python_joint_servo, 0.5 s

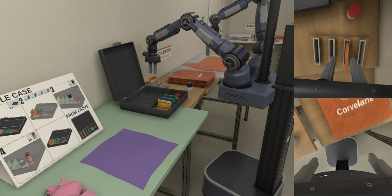R joints -44 19 -10 110 -15 63 43, 349 -50 223, 0 0 -100, 0 -100 0, 110. L joints -3 54 -18 58 -6 67 88, 620 285 107, -1 1 -100, 100 6 -1, 31. Torso joints 569. Base. Camera -459 1364 514, 68 -63 -37, -69 -72 -4
right.servo_j([-0.765, 0.337, -0.169, 1.919, -0.261, 1.106, 0.742])
right.gripper.move(0.110)
left.servo_j([-0.051, 0.939, -0.311, 1.007, -0.113, 1.177, 1.540])
left.gripper.move(0.031)
torso.move(0.569)
base.move(0.000, 0.000, 0.000)

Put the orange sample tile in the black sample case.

left.servo_j([-0.057, 0.979, -0.314, 0.942, -0.098, 1.202, 1.588])
